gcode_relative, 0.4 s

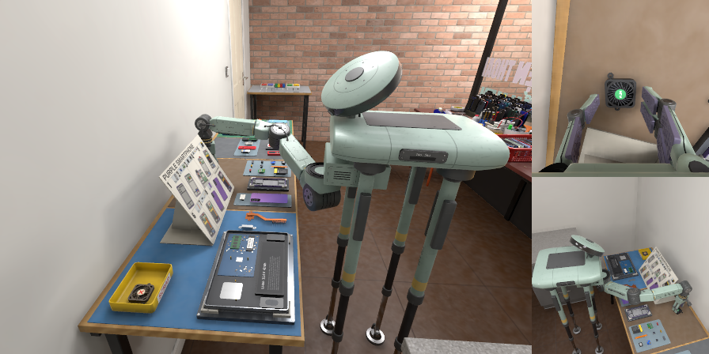R 787 -278 32, 0 0 -100, -91 -41 0, 67. Base. Camera 262 961 651, 16 -88 -45, -98 -18 0

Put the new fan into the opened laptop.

G91 G1 X0.1 Y0.2 Z-18.8 A-0.5 B-0.1 C0.0 S67.0
